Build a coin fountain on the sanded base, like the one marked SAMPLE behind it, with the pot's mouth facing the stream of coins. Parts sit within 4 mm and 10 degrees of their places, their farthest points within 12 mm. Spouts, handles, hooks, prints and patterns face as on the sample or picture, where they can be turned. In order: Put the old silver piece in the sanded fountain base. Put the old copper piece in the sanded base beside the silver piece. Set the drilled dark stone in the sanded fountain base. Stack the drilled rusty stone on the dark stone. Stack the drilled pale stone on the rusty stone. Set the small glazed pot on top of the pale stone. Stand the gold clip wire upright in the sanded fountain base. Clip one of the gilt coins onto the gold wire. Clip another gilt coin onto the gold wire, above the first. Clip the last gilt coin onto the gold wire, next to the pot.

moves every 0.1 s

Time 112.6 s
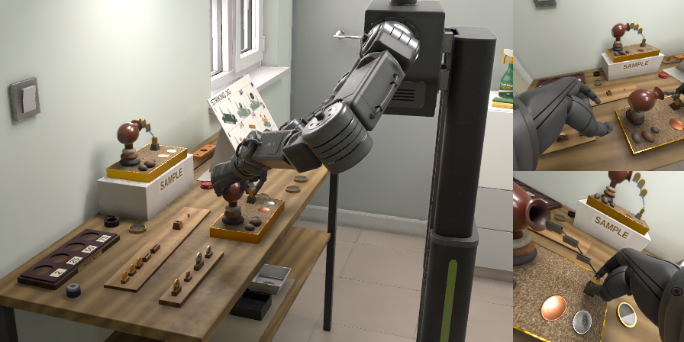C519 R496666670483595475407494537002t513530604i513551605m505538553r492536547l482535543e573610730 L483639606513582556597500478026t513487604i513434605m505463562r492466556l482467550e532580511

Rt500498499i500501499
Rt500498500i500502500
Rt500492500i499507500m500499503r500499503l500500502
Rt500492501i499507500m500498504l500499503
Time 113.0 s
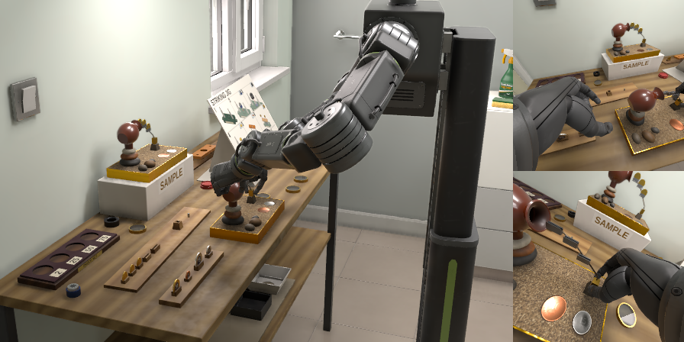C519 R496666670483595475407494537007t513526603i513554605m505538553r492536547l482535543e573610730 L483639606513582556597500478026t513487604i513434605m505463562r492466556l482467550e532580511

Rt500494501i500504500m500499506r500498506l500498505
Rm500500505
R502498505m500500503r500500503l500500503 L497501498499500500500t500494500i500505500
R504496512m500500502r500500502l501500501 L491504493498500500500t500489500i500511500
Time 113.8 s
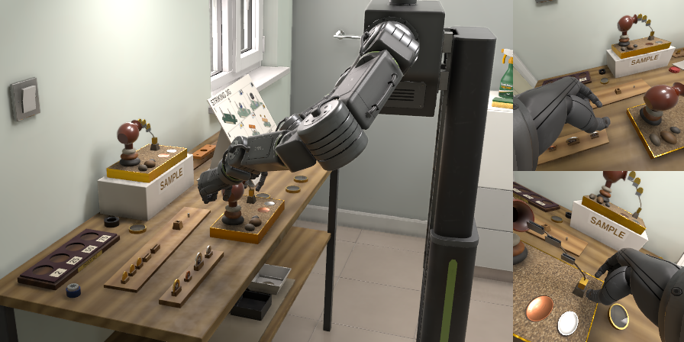C519 R495665675484594469406495534014t513520604i513558605m505536561r492534555l482533549e575605734 L474643600512585551597500477011t513477604i513444605m505463562r492466555l482467550e529579512

R471503510484489501500 L452520465490502503500t500497499i500504499
R469504508483489501500 L451520465490502503500t501493498i501508498m500500498r500500498l500500499
R471503507484490501500 L451520465489502503500t500502501i500499501m500500501r500500501l500500501
R475502506486491501500 L451520465489501503500t500498500i500502500m499500500r500500501
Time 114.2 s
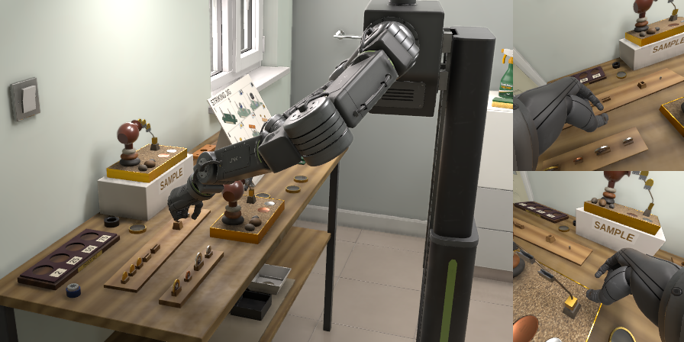C519 R486666678488586451403500523014t513520604i513558605m505536562r492534555l482533550e569601737 L458650588511591541597500474001t513471603i514451604m505464561r492466554l482467549e523578516

R480501505489493502500 L451520465489501503500t499504502i499496502m500500502e476501519
R486501504492496502500 L451520465489501503500t500498500i500502500e475503522
R492500503495498501500 L452519465489502503500t499502501i499498501
L453519465489502503500t500501500
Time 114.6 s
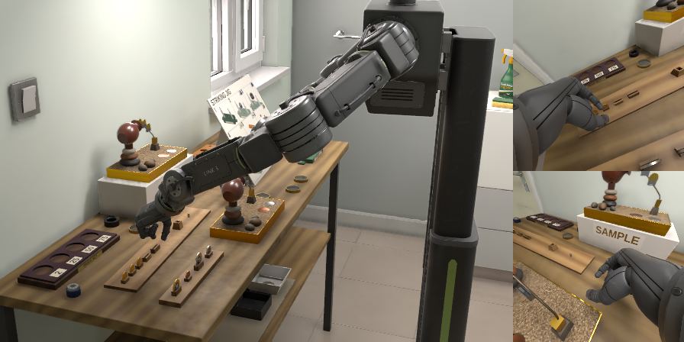C519 R480666679490580441401500517014t513520604i513558605m505536562r492534555l482533550e564597737 L441657577508595530596500473004t513473604i513449605m505464563r492466555l482467550e515579522

L458520469490502503500
L465521474491501503500i500499500
R501500500 L475523482
L484526488496500502500
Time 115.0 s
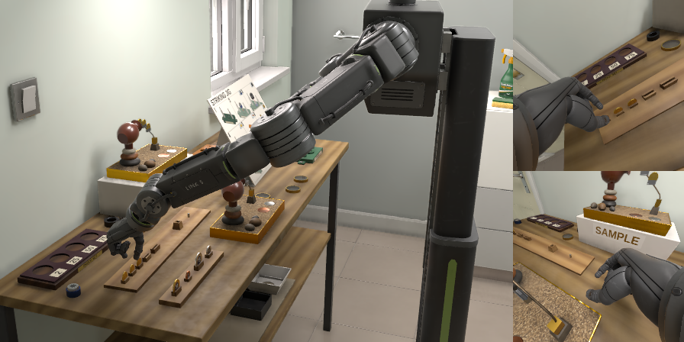C519 R479666679491580441401500516014t513520604i513558605m505536562r492534555l482533550e563597737 L428664568506598520596500471006t513474604i513447606m505464563r492466555l482467550e510585532

L492526494498500501500
L498523497
L501516500
L502509500
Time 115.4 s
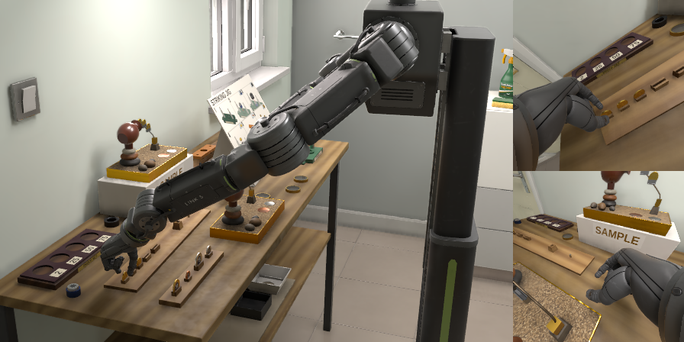C519 R479666679491580441401500516014t513520604i513558605m505536562r492534555l482533550e563597737 L425672566506598519596500471007t513474604i513447606m505463563r492466555l482467550e508591539

hold
hold
hold
hold
L502500502500501500500t500496500i501505500
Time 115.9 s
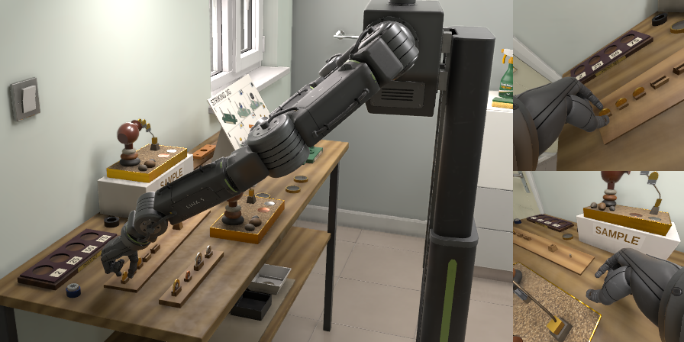C519 R479666679491580441401500516014t513520604i513558605m505536562r492534555l482533550e563597737 L426673566505598519596500471006t513474604i513447606m505463563r492466555l482467550e508592540

L502501503
Lt500496500i501506500
Lt500496500i500506500
Lt500496500i500506499
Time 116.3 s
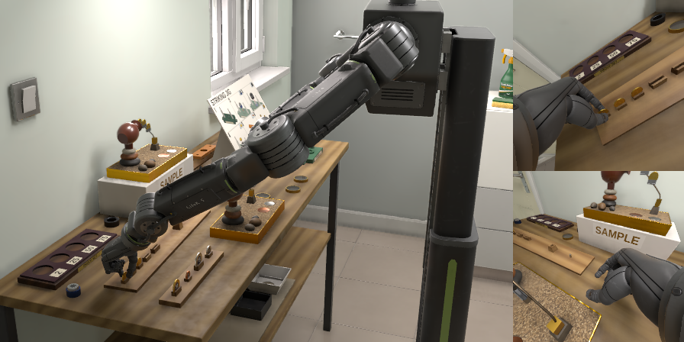C519 R479666679491580441401500516014t513520604i513558605m505536562r492534555l482533550e563597737 L426674567506598518595500470000t513469604i514454606m505463563r492466555l482467550e508593540

Lt500496500
Lt500496500
Lt500498499i501504499
Lt500494497i501508497m500500498r500500498l501500499
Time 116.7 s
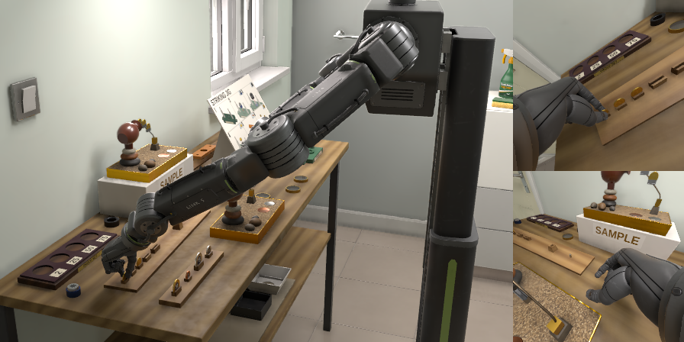C519 R479666679491580441401500516014t513520604i513558605m505536562r492534555l482533550e563597737 L426674567506598519595500470000t513468604i514456606m505463563r492466555l482467550e508593540

Lt501492497i502511496m500500497l501500498
Lr500500497
Lm500500497l501500498
Lt501491497m500500497r500500498l500500498
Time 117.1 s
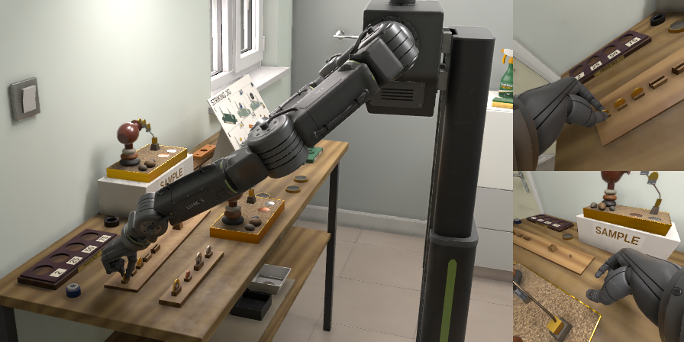C519 R479666679491580441401500516014t513520604i513558605m505536562r492534555l482533550e563597737 L426674567506598519595500470000t513467604i514457605m505463559r492466552l483467548e508593540

Lr500500498l500500498
Lm500500497r500500498l500500498
hold
L501498500m500500497r500500498l500499498
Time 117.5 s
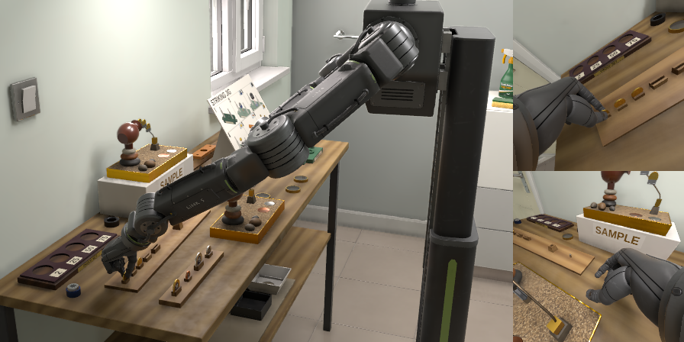C519 R479666679491580441401500516014t513520604i513558605m505536562r492534555l482533550e563597737 L426674567506598519595500470000t513467604i514457605m505463556r492467550l482467545e508593540

hold
hold
L501496499m500499498r500499499l500499499
L501494499
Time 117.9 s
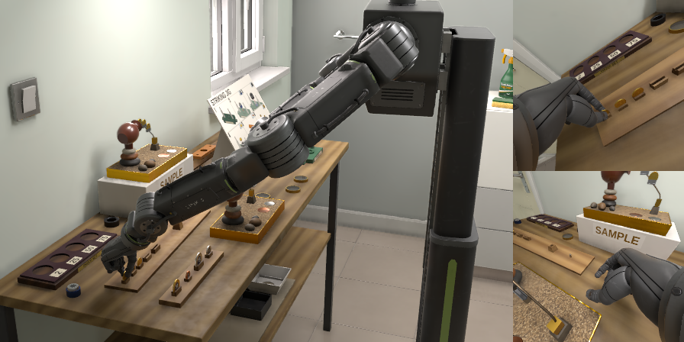C519 R479666679491580441401500516014t513520604i513558605m505536562r492534555l482533550e563597737 L426673566506598519595500470000t513467604i514457605m506463553r492466549l482466544e508593540

L501490498
L502487499r499499499l500499499
L505479506
L511472516
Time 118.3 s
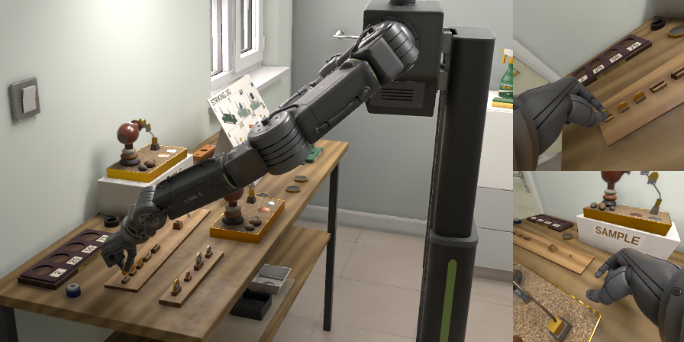C519 R479666679491580441401500516014t513520604i513558605m505536562r492534555l482533550e563597737 L426669567505598518595500470000t513467604i514457605m506462552r491465548l482464543e509590537

L519472532e500470478
L527477546501500500500r500499499
L532483556
L534485560502499500500
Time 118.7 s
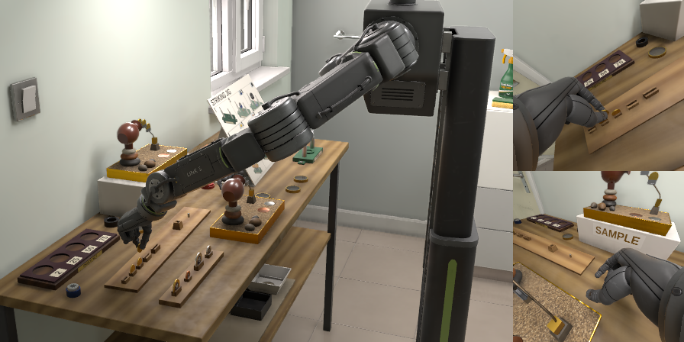C519 R479666679491580441401500516014t513520604i513558605m505536562r492534555l482533550e563597737 L434662581505598519595501470000t513467604i514457605m506462552r491464547l482464543e509581531

L534485561501499501500
R501499500 L533484560501499501500
L532484560501499501500
L532485559501499501500
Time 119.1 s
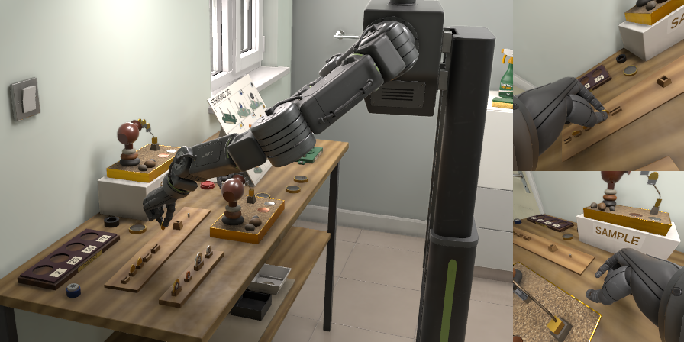C519 R479666679491580441401500516014t513520604i513558605m505536562r492534555l482533550e563597737 L445657600504598519596502471000t513467604i514457605m506462552r491464547l482464543e510584531

L532485560501499501500
L532485560502499501500e493515520
L533485560e491514524
L533485560e490514528
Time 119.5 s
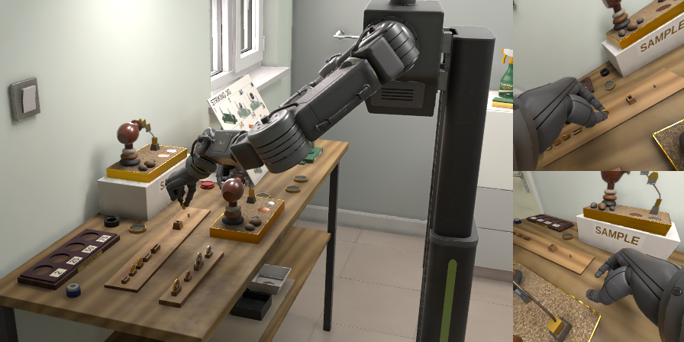C519 R479666679491580441401500516014t513520604i513558605m505536562r492534555l482533550e563597737 L455652620503598521596503472000t513467604i514457605m506462552r491464547l482464543e509589536

L533485559501499501500e489516533
L532485560e489516537
L533486559e490517540
L534486559501500501500e491516544
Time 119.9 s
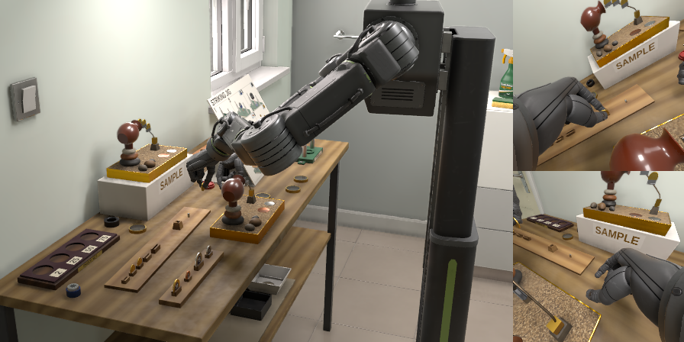C519 R479666679491580441401500516014t513520604i513558605m505536562r492534555l482533550e563597737 L466647639502598522596504473000t513467604i514457605m506462552r491464547l482464543e506594548

L537488557e494516545
L540490554501500501500e497516545
L546495547e501517541
L549500538501499501500e506518535
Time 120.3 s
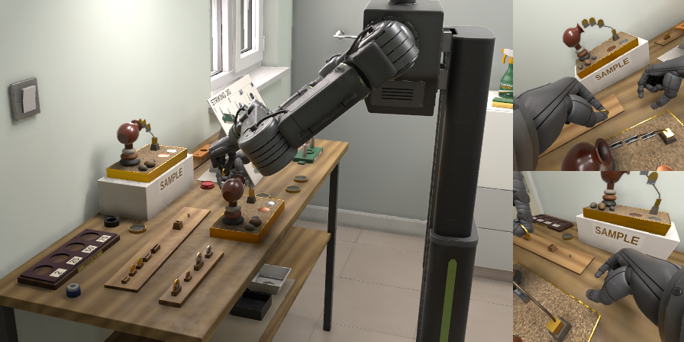C519 R479666679491580440401500516014t513520604i513558605m505536562r492534555l482533550e563597737 L479645656501597522596505473000t513467604i514457605m506462552r491464547l482464543e504600562

L546505527e509518526
L539508517501499500500e510516518
L527511509501500500500t502491497i501508497e509512510
L517512503e507509504
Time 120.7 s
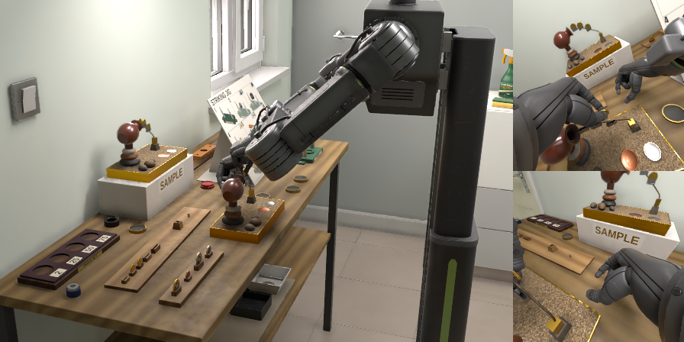C519 R480666679491580440401500516014t513520604i513558605m505536562r492534555l482533550e563597737 L492647662501597523596506474000t513467604i514457605m506462552r491464547l482464543e508605569

L508510500
hold
hold
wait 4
L500499498
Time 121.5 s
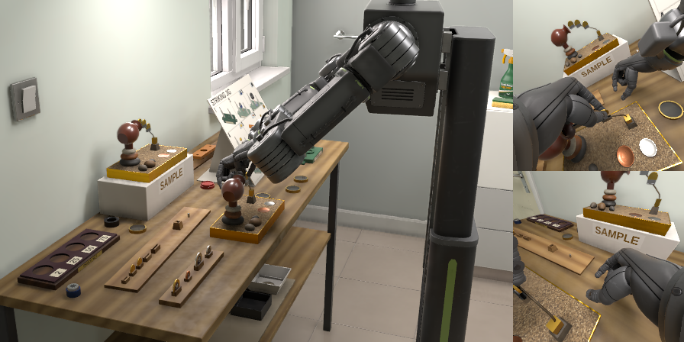C519 R479666679491580440401500516014t513520604i513558605m505536562r492534555l482533550e563597737 L493649663501597524596505474000t513467604i514457605m506462552r491464547l482464543e509606569

L500500497
hold
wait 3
L502500499
L502501499
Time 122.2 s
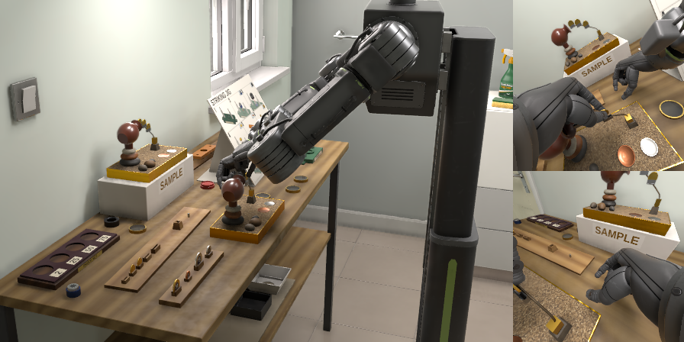C519 R479666679491580440401500516014t513520604i513558605m505536562r492534555l482533550e563597737 L492650662501597524596505474000t513467604i514457605m506462552r491464547l482464543e509606569

L502502499
L501503499
L501503499
L501503498
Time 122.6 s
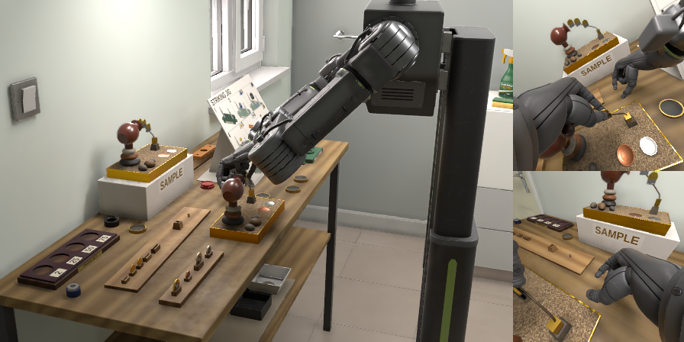C519 R479666679491580440401500516014t513520604i513558605m505536562r492534555l482533550e563597737 L493651662501597524596505474000t513467604i514457605m506462552r491464547l482464543e509607569

L501503498
hold
hold
hold
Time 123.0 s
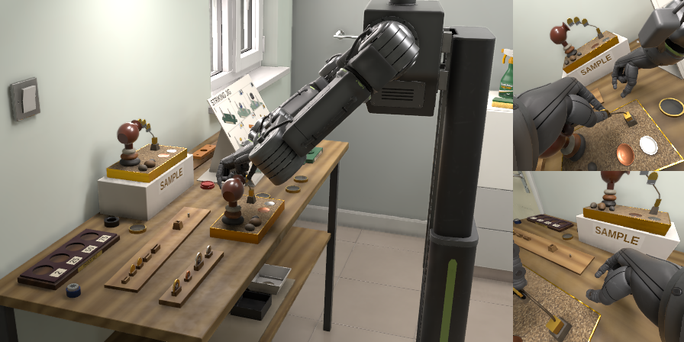C519 R479666679491580440401500516014t513520604i513558605m505536562r492534555l482533550e563597737 L493652662501597524596506474000t513467604i514457605m506462552r491464547l482464543e509607569

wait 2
L501502499t502490496i502511495
L501503500t503486494i503515493
L501504500i503515493
L501504500
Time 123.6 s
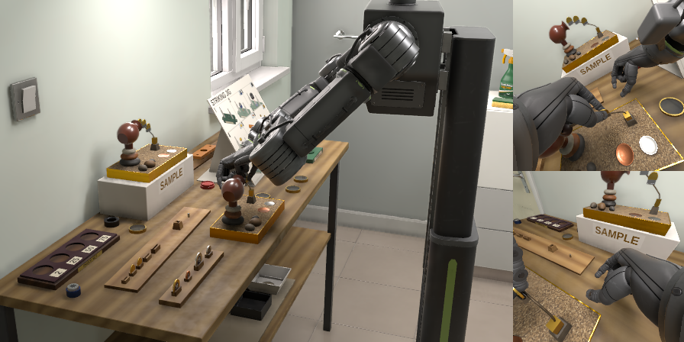C519 R479666679491580440401500516014t513520604i513558605m505536562r492534555l482533550e563597737 L493652662501597524596505474000t513466604i514457605m506462552r491464547l482464543e510607569

hold
hold
Li503515493
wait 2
Lt501493497i501508497
L502498500t500499500i500501500
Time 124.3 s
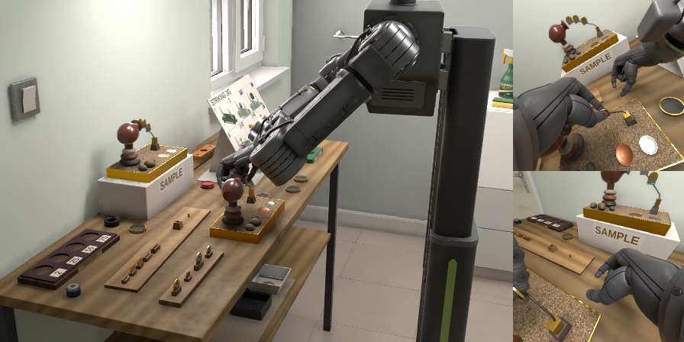C519 R479666679491580440401500516014t513520604i513558605m505536562r492534555l482533550e563597737 L493653662501597524596506474000t513467604i514457605m506462552r491464547l482464543e510608569

Lt500501500i500499500
L501497500t500502500i500499500
L501497499t501502500i500498500
Lt501502500i500497500
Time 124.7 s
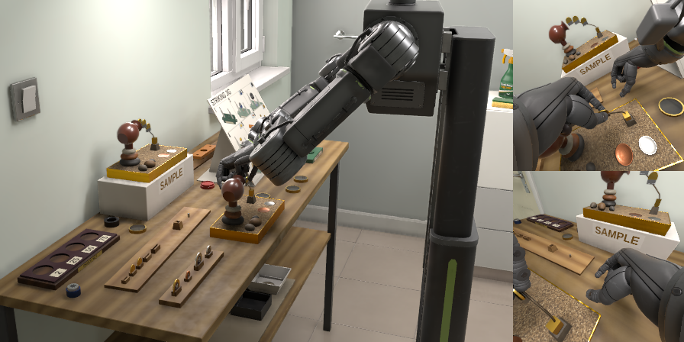C519 R479666679491580440401500516014t513520604i513558605m505536562r492534555l482533550e563597737 L493652662501597524596505474000t513469604i514455606m506462552r491464547l482464543e510608569

Lt500506500i499493499m500501504r500501503l500502502
Lt499505501i499493500l500501502
Lm500501507r500502506l500501503
Lr500500504
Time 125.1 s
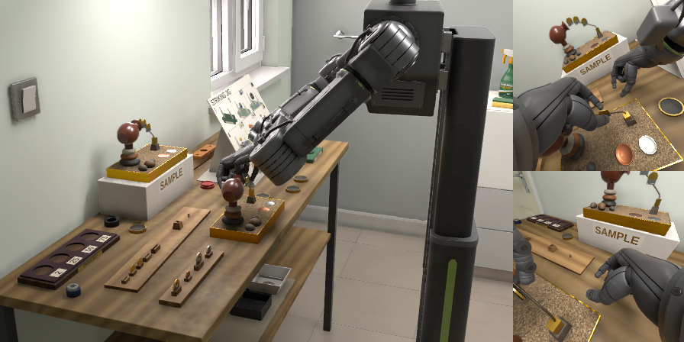C519 R479666679491580440401500516014t513520604i513558605m505536562r492534555l482533550e563597737 L493652662501597524596505474006t513474605i513448605m506464558r491466551l481466545e510608569

R500496495 L501495499m500499503r500500502l501502503
R498491489 L501486499m500500502r500500502l501502503
R496487484 L495477493m500500502l501501503
R495486482e491499497 L483473483e488483484
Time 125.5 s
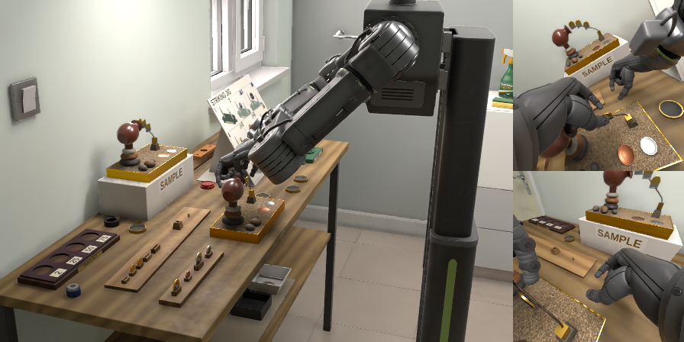C519 R479664676491580440401500516014t513520604i513558605m505536562r492534555l482533550e562597737 L492648661501597524596506474006t513474605i513447605m506464561r491466554l482468549e509607568

R496489486 L469476472499500500500r500500502e486477473
L458483463l500500501e488475466
R500497496 L452488458499501499500e491475462
L451492456m500500501e494476462
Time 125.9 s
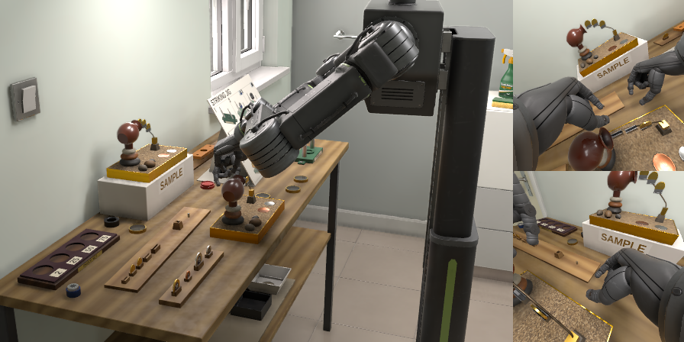C519 R477662674491580440401501516014t513520604i513558605m505536562r492534555l482533550e561597736 L479642650502597522596505473006t513474605i513447605m506464562r492466556l482468550e505599559

L452494454e497476463
L454498452
L456502449499500499500
L459508447499501499500
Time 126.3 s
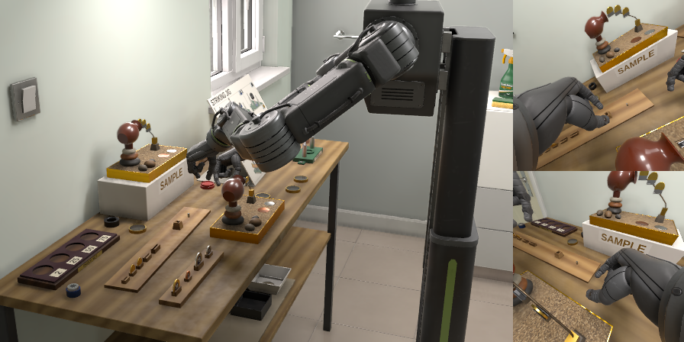C519 R478662674491580440401500516014t513520604i513558605m505536562r492534555l482533550e561597736 L463642635503598522596503473006t513474605i513447605m506464563r492466556l482468550e505592546

L463512446
L467516444499501500500
L470518443e509487475
L471520443499500500500
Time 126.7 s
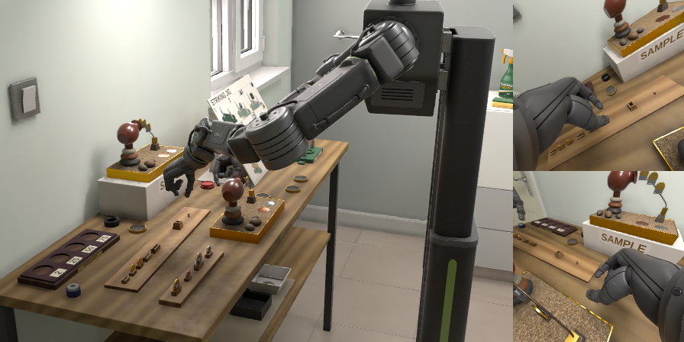C519 R478662673491580441401500516014t513520604i513558605m505536562r492534555l482533550e561597736 L452648617504598521596503471006t513474605i513447605m506464563r492466556l482468550e508588537

L471520443499500500500
L471520443499501499500
L471520443
L471520444
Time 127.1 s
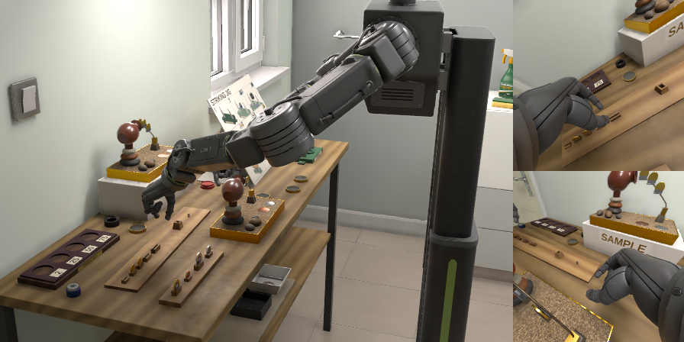C519 R477662673491580441401500516014t513520604i513558605m505536562r492534555l482533550e561597736 L441655599505598520595501470006t513474605i513447605m506464563r492466556l482468550e510584532

L472520444499500500500
L472519445499500500500
L474519449e492497508
L478520457499500500500
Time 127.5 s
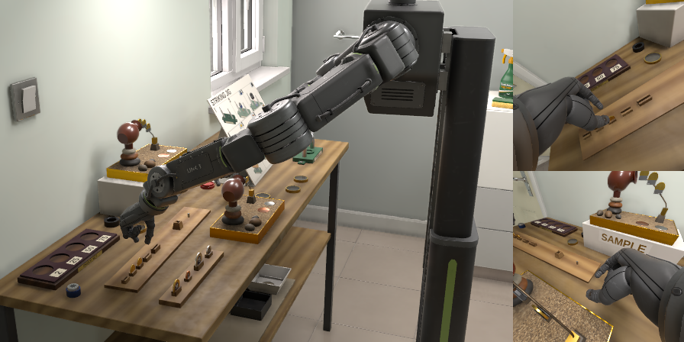C519 R477662673491580441401500516014t513520604i513558605m505536562r492534555l482533550e561597736 L432662581506598519595500470006t513474605i513447605m506464563r492466556l482468550e509583531

L484522468
L490525479
L495525489
L499522495
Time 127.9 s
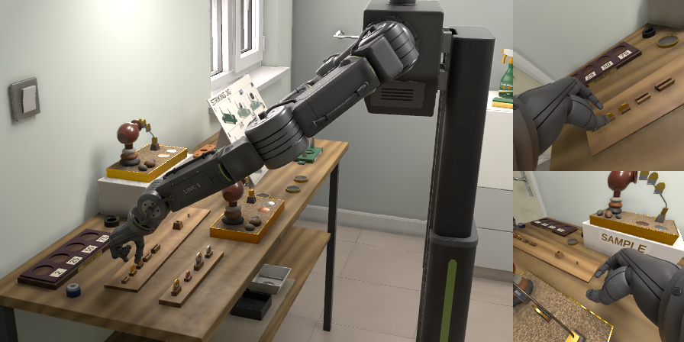C519 R477662673491580441401500516014t513520604i513558605m505536562r492534555l482533550e561597736 L428670574506598519595500470006t513474605i513447605m506464563r492466556l482468550e508587536

L501516499
hold
hold
hold
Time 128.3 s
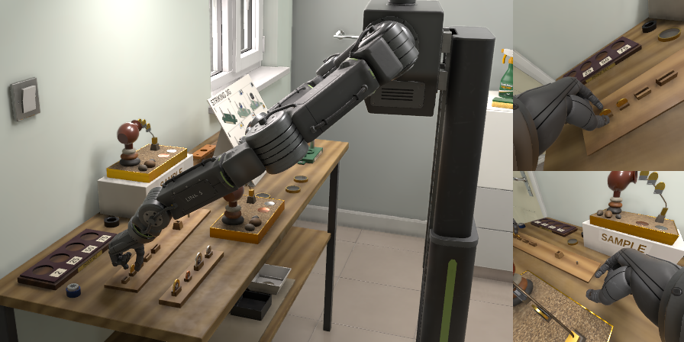C519 R477662673491580441401500516014t513520604i513558605m505536562r492534555l482533550e561597736 L428673574506598519595500470006t513474605i513447605m506464563r492466556l482468550e508590539

hold
hold
hold
L502498502
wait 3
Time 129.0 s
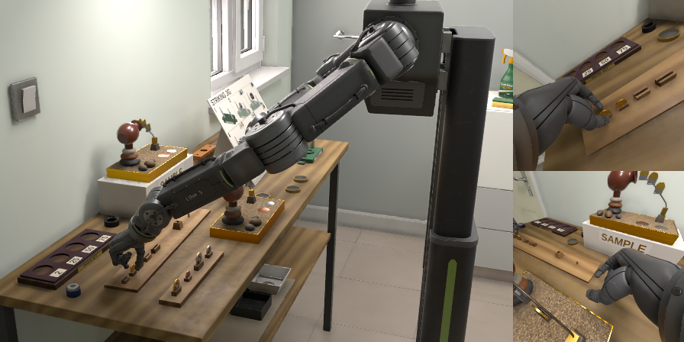C519 R477662673491580441401500516014t513520604i513558605m505536562r492534555l482533550e561597736 L428673574506598519595500470006t513474605i513447605m506464563r492466556l482468550e508590539

hold
L502500501t500493500i500505500
L503501501
Lt500493500i501506500
L502500501t500494500i501506500
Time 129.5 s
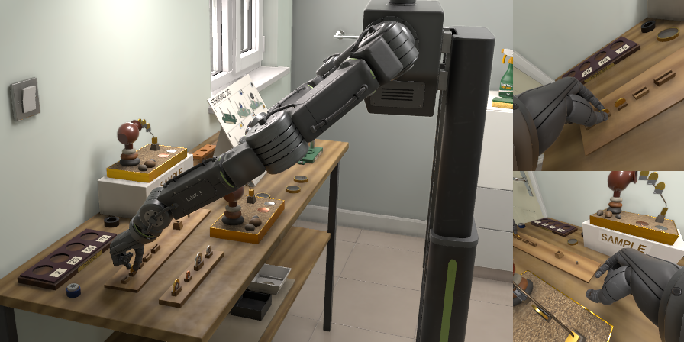C519 R477662673491580441401500516014t513520604i513558605m505536562r492534555l482533550e561597736 L428673575506598519595500470000t513467605i513453606m506464563r492466556l482468550e508590539

Lt500495500i501506500
Lt500495499
Lt501491497i501508497m500500498r500500498l500499499
Lt501488495i502510496m500500497l501500498
